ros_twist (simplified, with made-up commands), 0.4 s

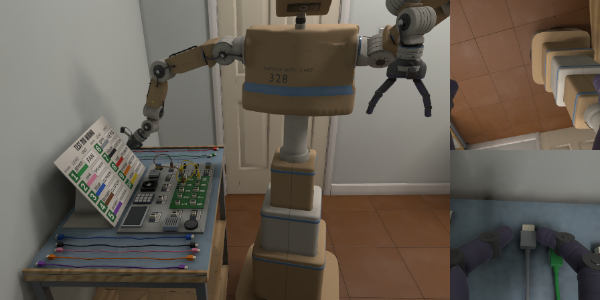R 83 -826 25, 17 -75 -64, -98 -22 0, 21, tips 0 -20 146, 0 18 147. L 360 303 416, 0 0 -100, 0 -100 0, 126, tips 0 75 146, 0 -74 147. Base. Camera 1364 98 772, -86 -26 -45, -27 96 -5

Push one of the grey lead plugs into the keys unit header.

right_twist: {linear: {x: -0.001, y: 0.001, z: -0.024}, angular: {x: 0.00, y: 0.00, z: 0.00}}
right_gripper: {position: 0.022}
right_thumb: {thumb_x: 0.000, thumb_y: 0.000, thumb_z: 0.000}
right_index: {index_x: 0.000, index_y: 0.000, index_z: 0.000}
left_twist: {linear: {x: 0.000, y: 0.000, z: 0.000}, angular: {x: 0.00, y: 0.00, z: 0.00}}
left_gripper: {position: 0.126}
left_thumb: {thumb_x: 0.000, thumb_y: 0.000, thumb_z: 0.000}
left_index: {index_x: 0.000, index_y: 0.000, index_z: 0.000}
cmd_vel: {linear: {x: 0.000, y: 0.000}, angular: {z: 0.000}}
